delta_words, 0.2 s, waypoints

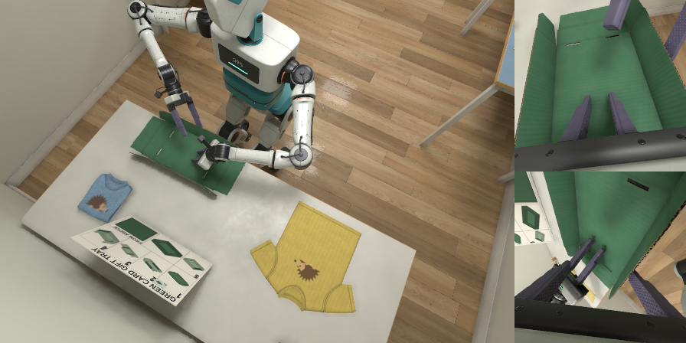R -267 1102 632, 37 58 -72, 36 63 69, 116. L -252 1175 530, -55 78 28, 46 0 89, 35. Base. Camera 1196, 2 93 36, 100 -3 0

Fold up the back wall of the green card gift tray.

R left 7 up 5 near 15 tipnear 1 close 1 L right 3 down 8 away 2 tipright 1 open 1 B500500500
